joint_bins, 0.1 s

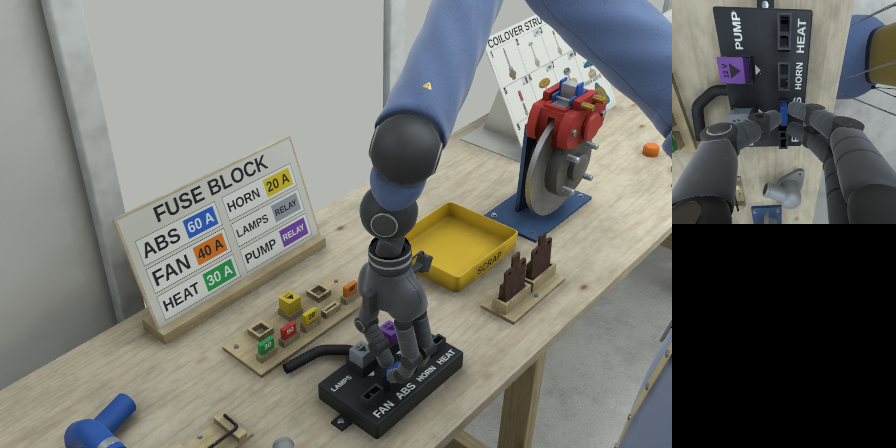R joints 120 21 -114 132 -61 14 34, 513 -14 861, -4 1 -100, -96 27 4, 8, tips 0 -15 175, 15 14 178, -15 15 177. Torso joints 545. Camera 115 756 1688, 45 -70 -56, -85 -52 -3

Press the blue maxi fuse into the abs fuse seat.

131 130 126 123 128 133 120 12 128 128 128 128 128 128 128 128 128 127
